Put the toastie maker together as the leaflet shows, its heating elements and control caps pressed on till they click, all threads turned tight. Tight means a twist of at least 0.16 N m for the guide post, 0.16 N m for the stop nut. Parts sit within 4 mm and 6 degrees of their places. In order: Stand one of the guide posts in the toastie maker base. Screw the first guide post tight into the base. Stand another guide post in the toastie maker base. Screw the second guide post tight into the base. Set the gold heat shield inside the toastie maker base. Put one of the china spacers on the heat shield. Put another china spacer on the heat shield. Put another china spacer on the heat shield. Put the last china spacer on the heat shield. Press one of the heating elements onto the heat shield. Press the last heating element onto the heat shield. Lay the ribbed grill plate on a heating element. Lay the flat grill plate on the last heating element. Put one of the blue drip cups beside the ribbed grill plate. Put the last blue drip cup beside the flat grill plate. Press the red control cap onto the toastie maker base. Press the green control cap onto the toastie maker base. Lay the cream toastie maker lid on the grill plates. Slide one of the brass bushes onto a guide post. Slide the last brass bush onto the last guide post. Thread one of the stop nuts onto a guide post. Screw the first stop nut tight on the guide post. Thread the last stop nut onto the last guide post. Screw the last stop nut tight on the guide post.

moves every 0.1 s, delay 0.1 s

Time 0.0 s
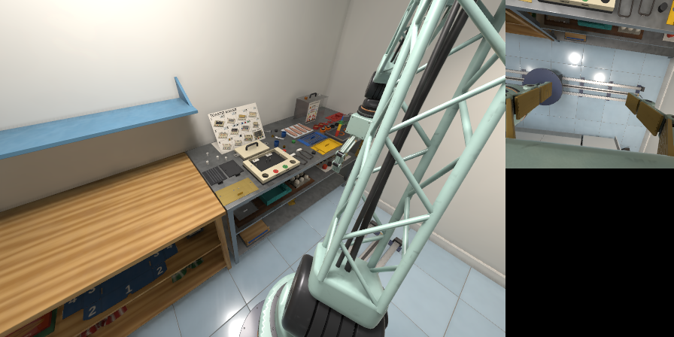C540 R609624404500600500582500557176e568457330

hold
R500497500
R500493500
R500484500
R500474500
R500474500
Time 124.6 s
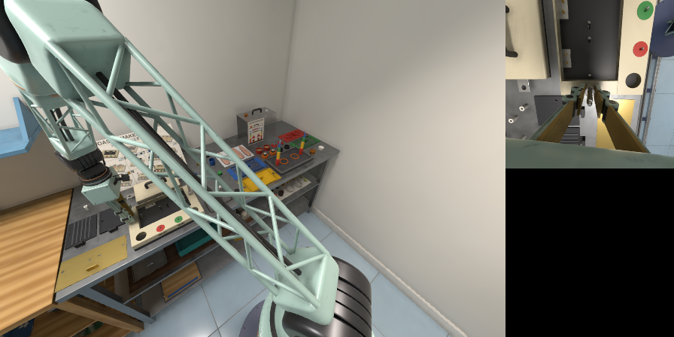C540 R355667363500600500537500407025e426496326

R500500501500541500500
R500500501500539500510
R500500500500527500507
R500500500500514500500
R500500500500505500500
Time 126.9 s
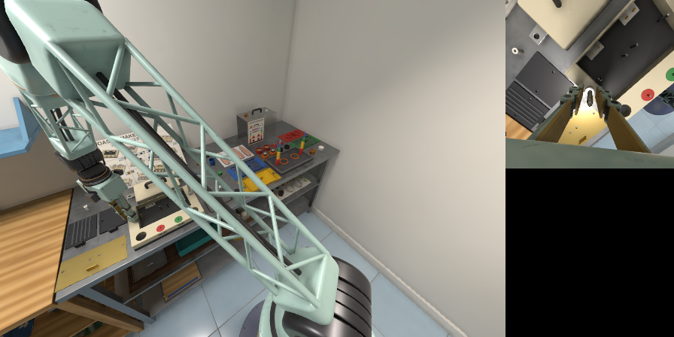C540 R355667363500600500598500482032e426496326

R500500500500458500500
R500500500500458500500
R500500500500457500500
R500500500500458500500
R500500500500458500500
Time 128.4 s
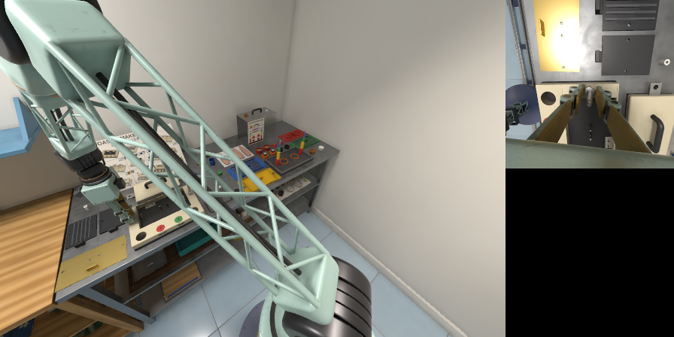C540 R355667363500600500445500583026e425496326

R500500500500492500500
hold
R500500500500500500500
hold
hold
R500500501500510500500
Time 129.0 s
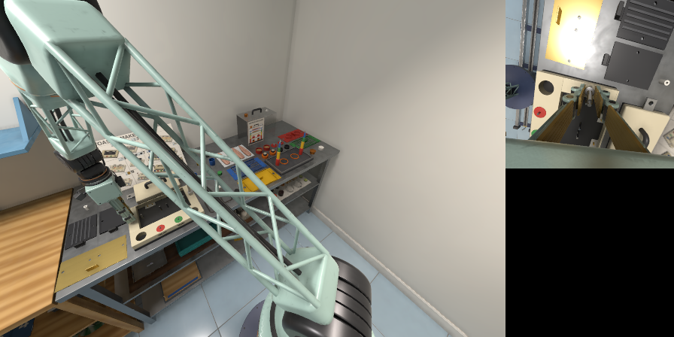C540 R355667363500600500435500576025e425496326

R500500500500526500500
R500500500500537500500
R500500500500540500500
R500500500500540500500
R500500500500540500500
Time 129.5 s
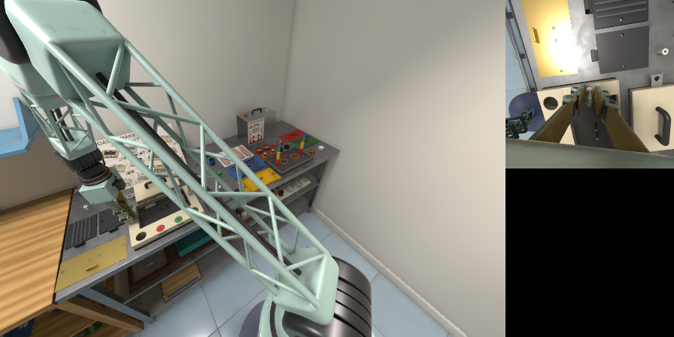C540 R355667363500600500477500597025e425496326

R500500500500540500500
R500500500500540500500
R500500500500540500500
R500500500500540500500
R500500500500540500500
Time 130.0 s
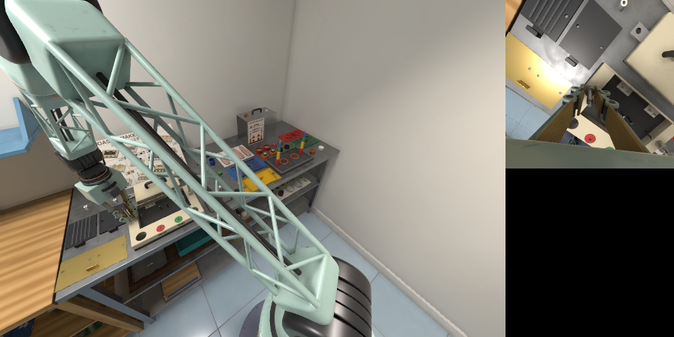C540 R355667363500600500555500584025e426496326

R500500500500540500500
R500500500500540500500
R500500500500540500500
R500500500500540500500
R500500500500540500500
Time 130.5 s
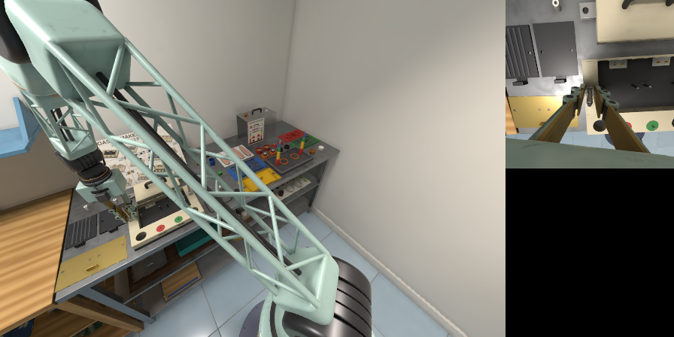C540 R355667363500600500597500525025e426496326

R500500500500540500500
R500500500500540500500
R500500500500540500500
R500500500500540500500
R500500500500540500500
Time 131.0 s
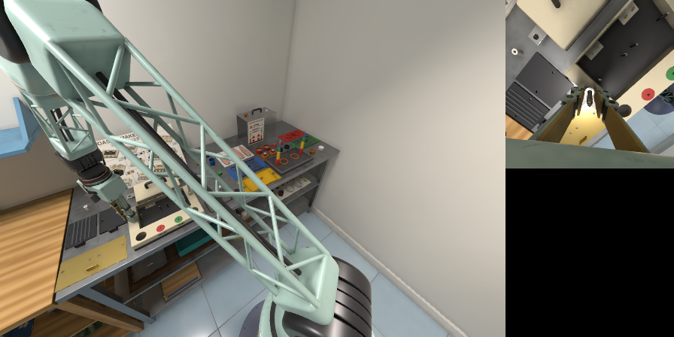C540 R355667363500600500591500459025e426496325

R500500500500540500500
R500500500500540500500
R500500500500541500500
R500499500500534500500
R500499500500520500500
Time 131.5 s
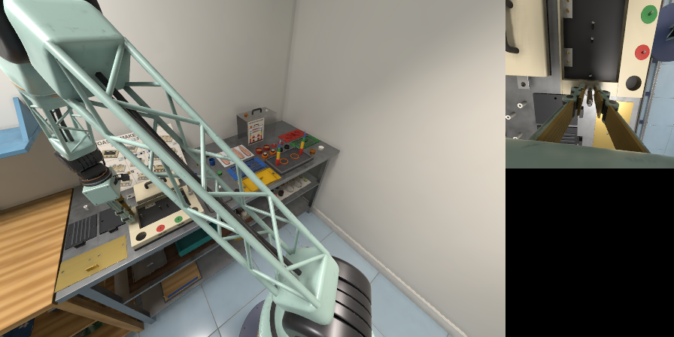C540 R355668363500600500542500409025e426496325

R500499500500509500500
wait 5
R499498500
hold
hold
R499498500500502501510
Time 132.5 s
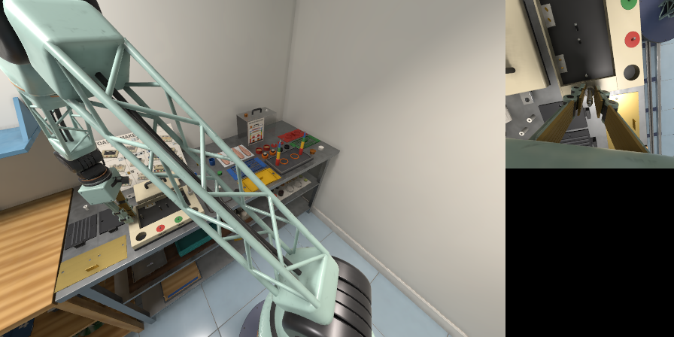C540 R355668363500600500525500403024e425496325

hold
hold
R500500500
hold
hold
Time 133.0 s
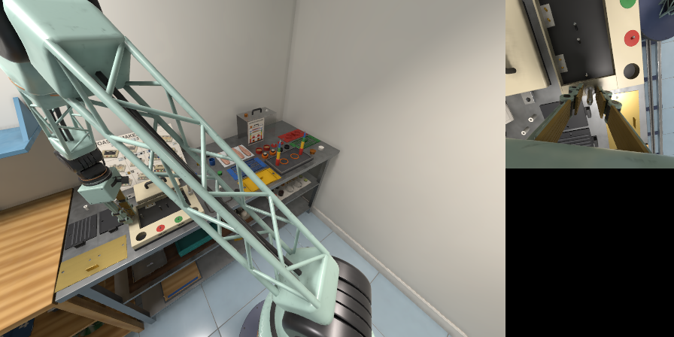C540 R355667363499600500524500403034e426495325

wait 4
R500501500
hold
hold
hold
R500496500
R500491500
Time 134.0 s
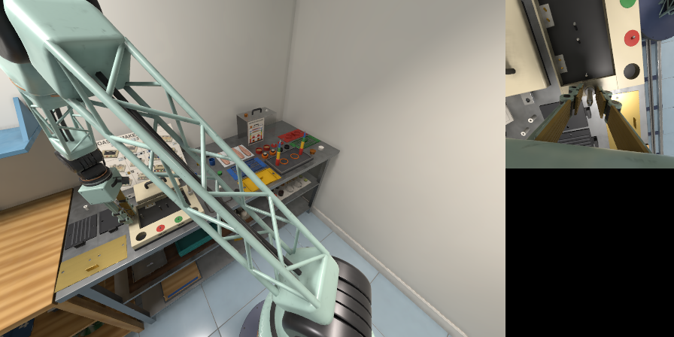C540 R355667363499600500524500403034e426496325

R500479500
R500468500
R501459500
R500457500
R499464499
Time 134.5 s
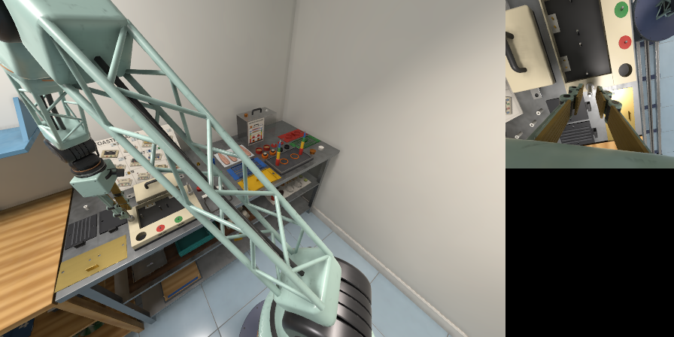C540 R355655363499600501524501403034e431489322

R499472496499499499492
R495485484500497499500
R490495471500494499500
R485500455500492499500
R482500446500490499500
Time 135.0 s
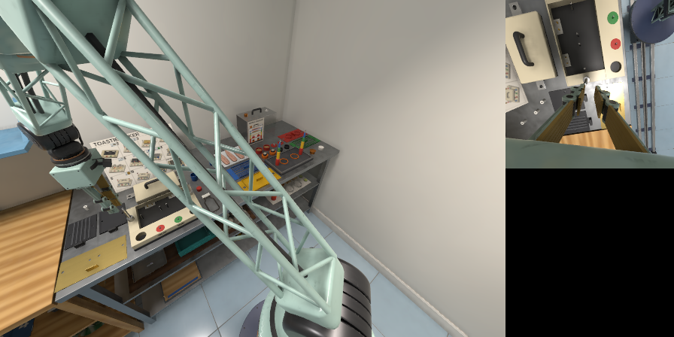C540 R353642357499600500528501404026e435483316

R481500440500489500500
R480502439499489500500
R481506441499489500500
R482512446499490500500
R487521459498493500500
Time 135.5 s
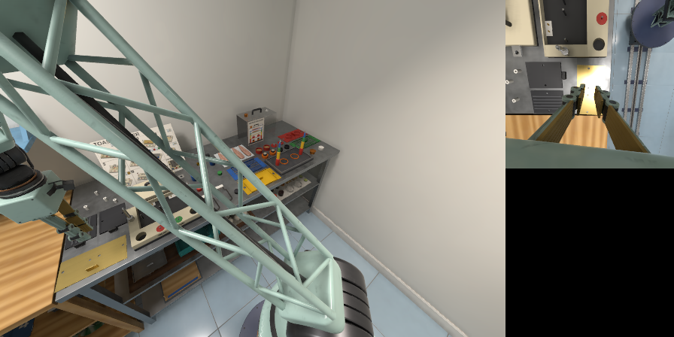C540 R343643327500600501546501411026e429482299

R491529475498495501500
R496535489
R499536497
R500537501
R500535501
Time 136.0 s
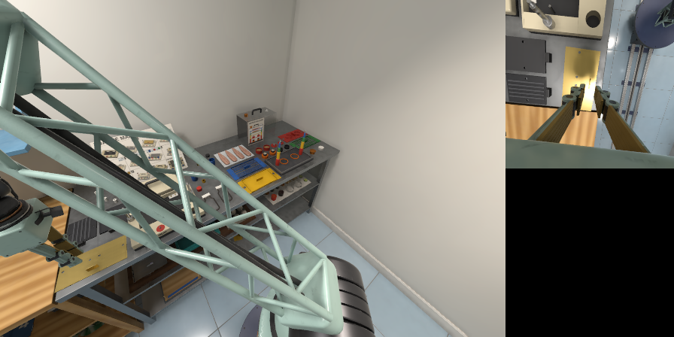C540 R339660314500600501553501415026e418492295

R501530500
R501522501
R500513500
R499506500
R500502500
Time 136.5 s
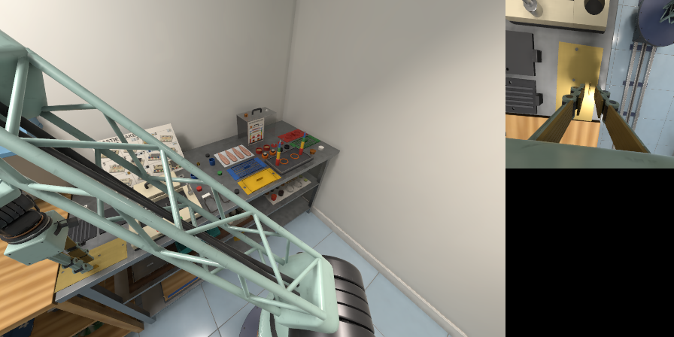C540 R339672314500600500553500415026e413497296

hold
hold
hold
hold
R500502500500500500496
R500506500
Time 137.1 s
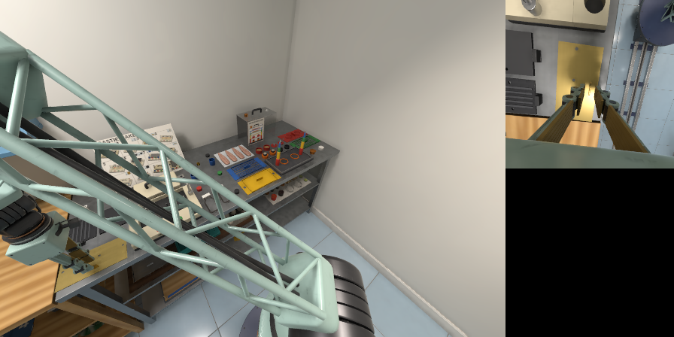C540 R339673314499600500553500415026e413498297

R500512500
R500516500
R500514500
R500508500500500500500
R500502500
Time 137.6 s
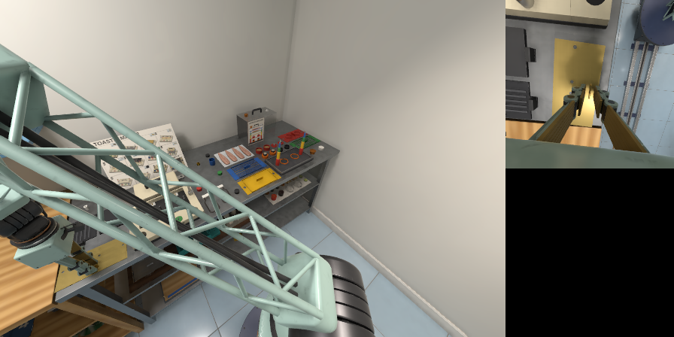C540 R339679314500600500553500415022e410501297

hold
R500501500500500500478
R500500500
hold
hold
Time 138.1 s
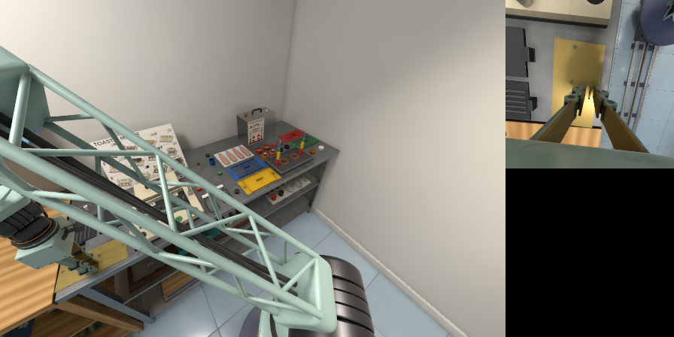C540 R339679314500600500553500415015e410502297

hold
hold
hold
hold
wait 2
R500497500
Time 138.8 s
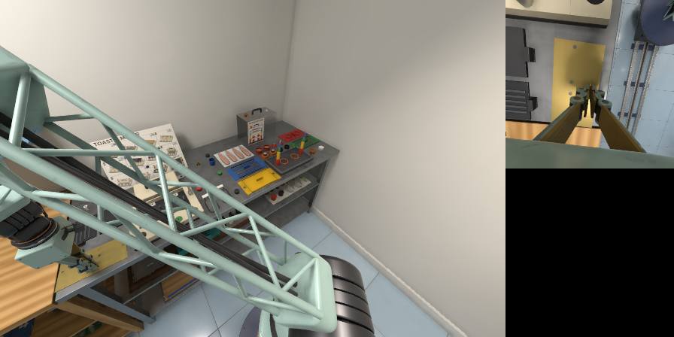C540 R339679314500600500553500415003e410502297

R500491500
R500479500
R500468500
R500459500
R501455501
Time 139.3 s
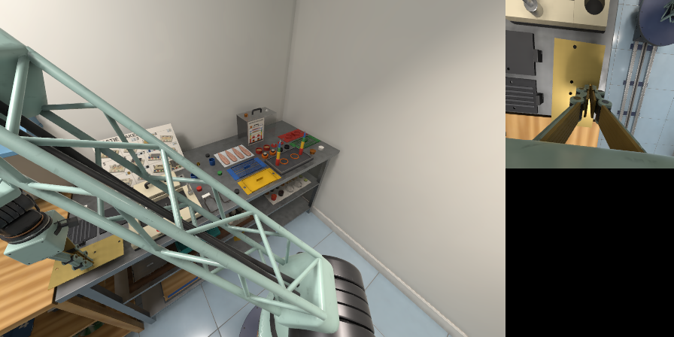C540 R339669314499600500553500415003e413497297

R504453505
R509454511
R520459523
R531465534500499499500
R538476542
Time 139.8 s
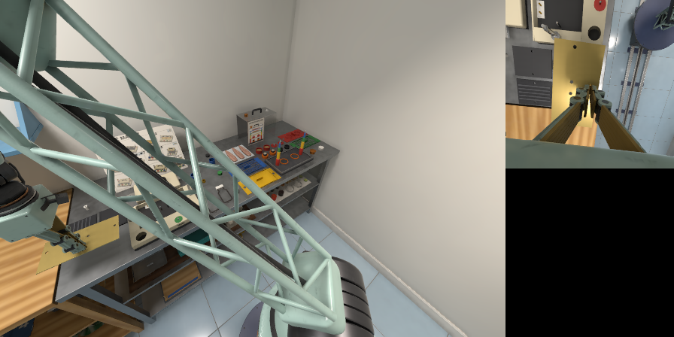C540 R347645323499600500553501415003e431480298

R540487545
R540496547500499498500
R541500547501499498500
R542501547501499499500
R542500547502499499500
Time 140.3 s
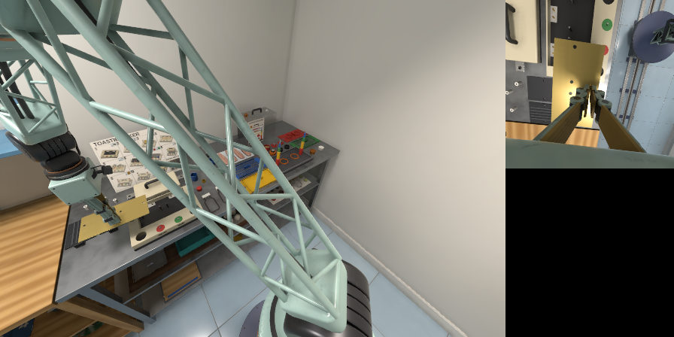C540 R366641345499600499554500416003e442475309

R542501547
R540502546
R537506543501499499500
R532511536
R521520523
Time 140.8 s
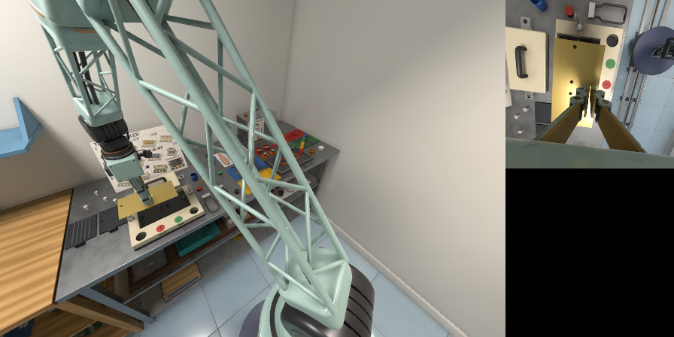C540 R387643368498600498556500417003e454472322

R510527512
R503533505
R501534501
R500529500
R500522499
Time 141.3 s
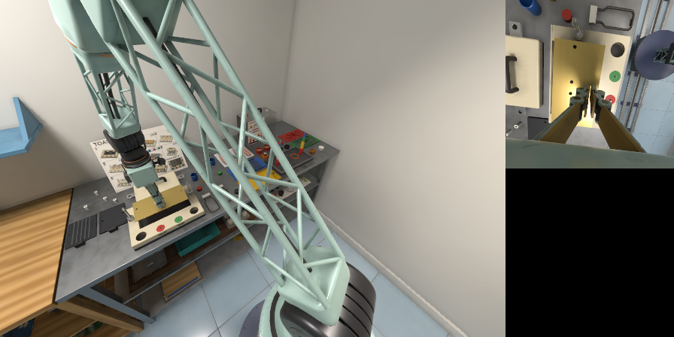C540 R391658373500600499556499417003e450478330

R500513500
R500506500
hold
R499500500
hold
hold
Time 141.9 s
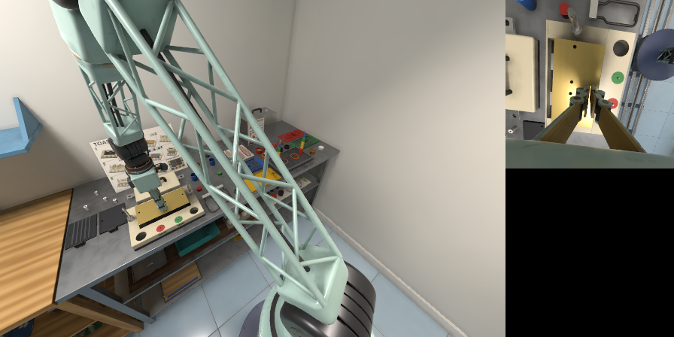C540 R391663373499600500556500417003e446482333

hold
R500501500501500500500
R501502500
R501504500
R500505500
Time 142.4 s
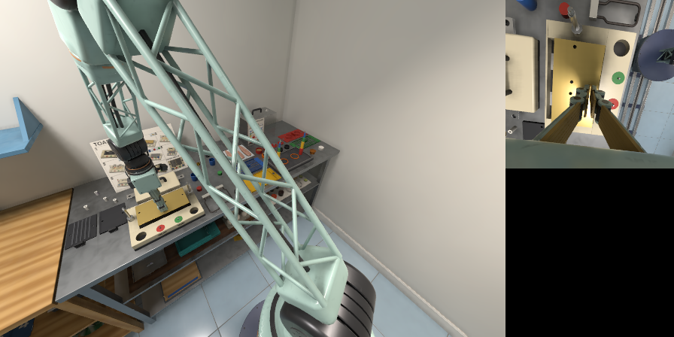C540 R391664373500600500556501417003e446482333

R500506500
R500507500
R500509500500499500500
R500513500
R500515500
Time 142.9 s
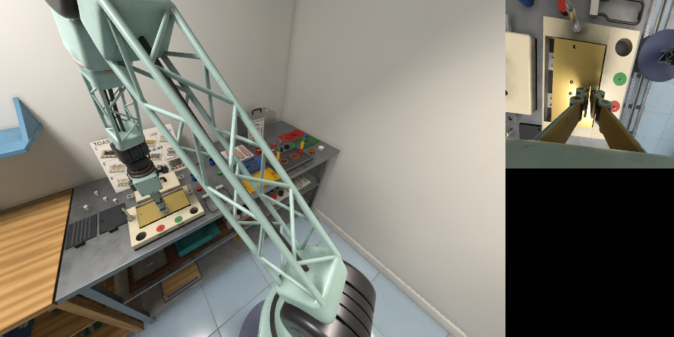C540 R391668373500600500557500418003e444484334

R500515500
R500510500
R500507500
hold
hold
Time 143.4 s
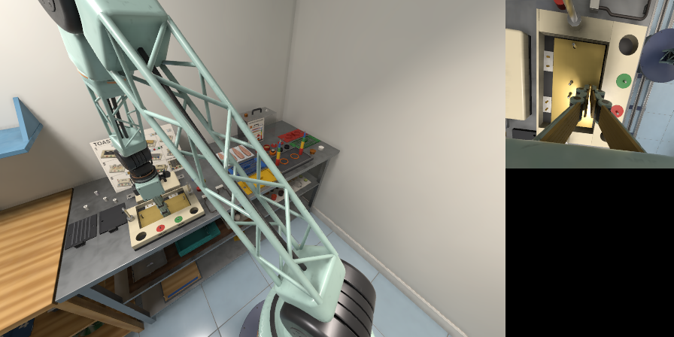C540 R391674373500600500557500418003e441488336

hold
hold
R500500500500500500510
R500499500500500500506
hold
hold
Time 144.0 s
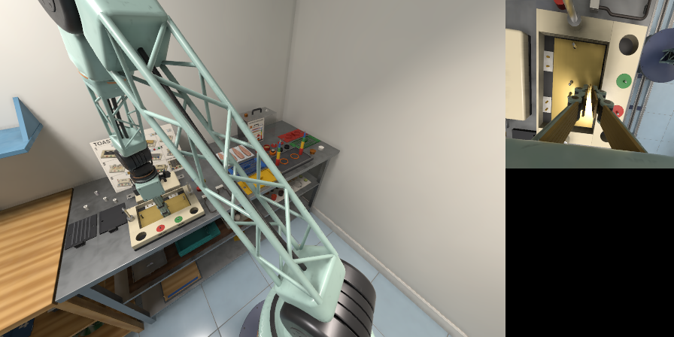C540 R391674373500600500557500418015e441488336

hold
hold
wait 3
R500497500
R500491500
R499480500
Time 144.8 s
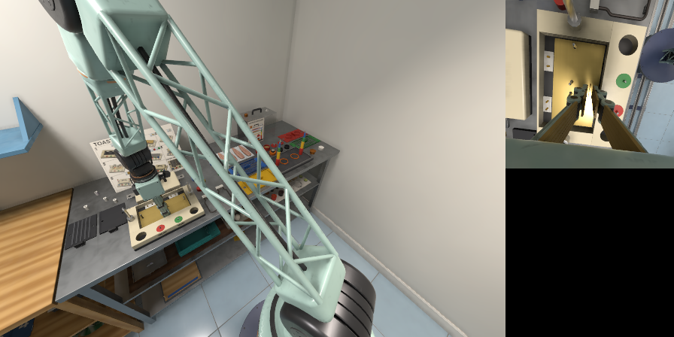C540 R391673373500600500557500418012e441488336

R496472500500500500522
R486470502499500501500
R473475504
R458486507498500502500
R446495508497500504500
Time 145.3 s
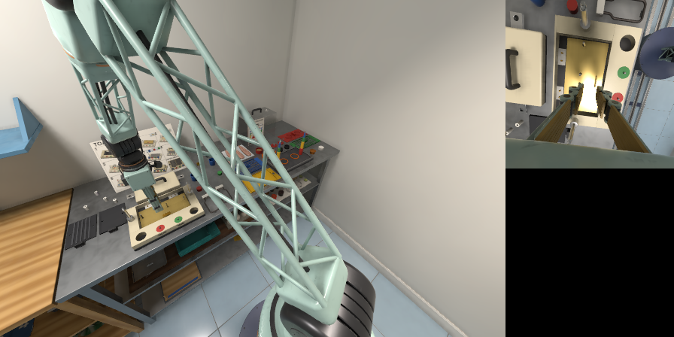C540 R383660374498600500556501417034e445482332

R439501509497500505500
R437502509497500505500
R437501509497500506500
R437501510497500506500
R437501509497500507500
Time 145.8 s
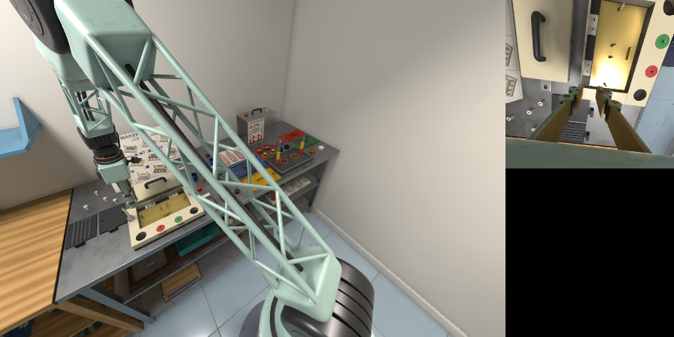C540 R349659379492599493556498417034e430497336

R437501509498500507500
R438502510498500507500
R438502510498500507500
R437502510497500507500
R437502509497501508500
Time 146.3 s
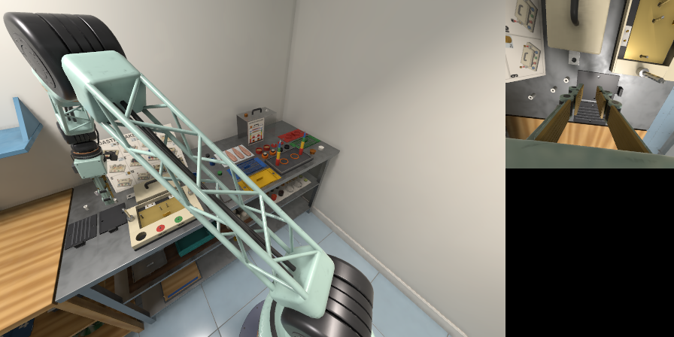C540 R320659384486598489557498418034e419512340

R437507509498501508500
R438512508498500508500
R441520508498500507500
R449527508498501507500
R464527505
